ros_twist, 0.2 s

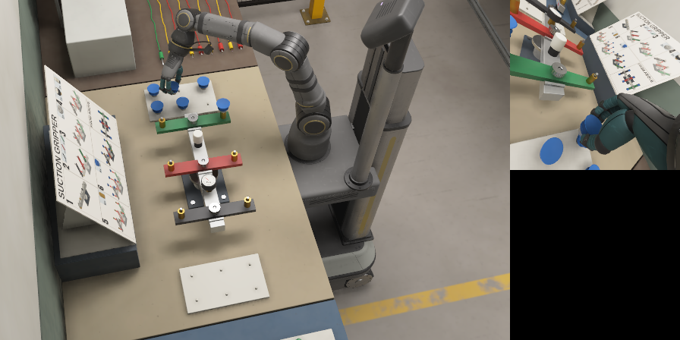R 459 -154 946, 0 0 -100, 76 65 0, 20, tips 13 22 104, 20 54 105, 5 54 105. Base. Camera 602 1211 2491, -17 -54 -82, -97 23 5

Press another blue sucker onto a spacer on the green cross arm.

twist: {linear: {x: 0.081, y: 0.193, z: 0.102}, angular: {x: 0.00, y: -0.04, z: -0.24}}
gripper: {position: 0.005}
thumb: {thumb_x: 0.000, thumb_y: 0.000, thumb_z: 0.000}
index: {index_x: 0.000, index_y: 0.000, index_z: 0.000}
middle: {middle_x: 0.000, middle_y: 0.000, middle_z: 0.000}
cmd_vel: {linear: {x: 0.000, y: 0.000}, angular: {z: 0.00}}
